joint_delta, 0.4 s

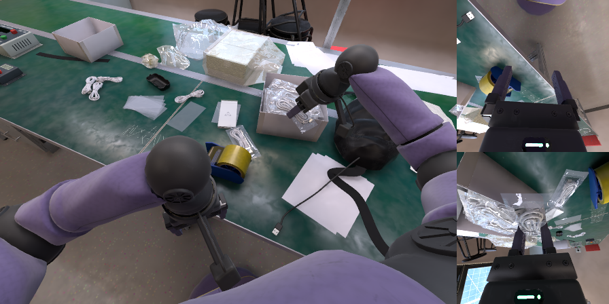R joints 27 59 -10 96 65 -81 -6, 407 -327 898, 41 12 -91, -29 96 0, 23. L joints 63 12 -73 126 68 -116 105, 226 -18 902, 0 0 -100, 0 100 0, 68. Torso joints 338. Camera 116 -29 1249, 54 -21 -82, -36 -93 0

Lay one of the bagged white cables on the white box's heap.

R517491493481482499520490
